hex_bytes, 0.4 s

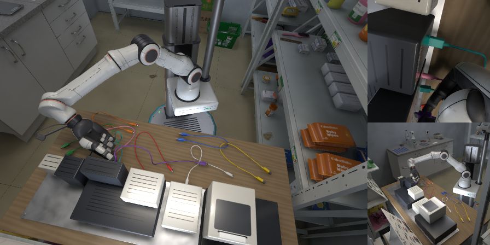R -253 702 297, 83 6 -55, 1 99 13, 0, tips 22 53 176, 23 81 178, 9 64 89, -15 61 79, -31 59 72. Base. Camera 810, 5 82 57, 100 -5 0

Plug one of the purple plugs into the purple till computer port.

7FC80080B81097E771FFF800800800800800800800800800800800800800800800800800800
